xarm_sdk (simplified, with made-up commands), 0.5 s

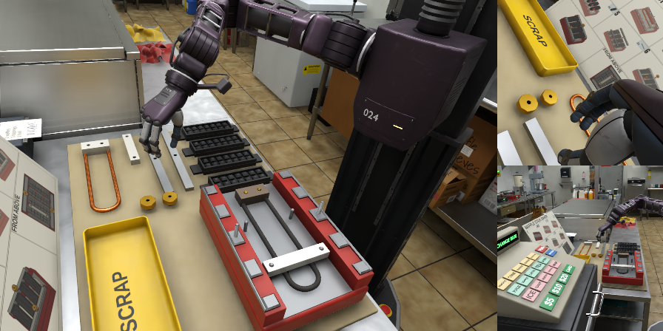R 485 -275 94, 4 1 -100, 99 10 4, 31, tips 13 18 104, 20 61 106, 5 62 105, -8 33 55, -18 33 50. Base. Camera 797 207 484, -62 -51 -60, -70 71 11
arm.set_servo_cartesian([485.0, -274.6, 94.4, 177.5, -0.4, 95.9])
arm.set_gripper_position(329)
arm.move_thumb(13.0, 17.7, 104.4)
arm.move_index(20.3, 61.4, 105.7)
arm.move_middle(4.9, 61.6, 105.4)
arm.move_ring(-7.9, 33.4, 55.3)
arm.move_little(-17.9, 32.8, 49.9)
base.move(0.0, 0.0, 0.0)

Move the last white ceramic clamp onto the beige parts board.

arm.set_servo_cartesian([482.7, -146.9, 110.6, 177.6, -0.3, 119.7])
arm.set_gripper_position(331)
arm.move_thumb(12.9, 17.3, 104.8)
arm.move_index(20.3, 61.9, 105.6)
arm.move_middle(4.8, 61.9, 105.5)
arm.move_ring(-7.9, 33.4, 55.4)
arm.move_little(-17.8, 32.8, 49.7)
base.move(0.1, 0.0, 0.0)
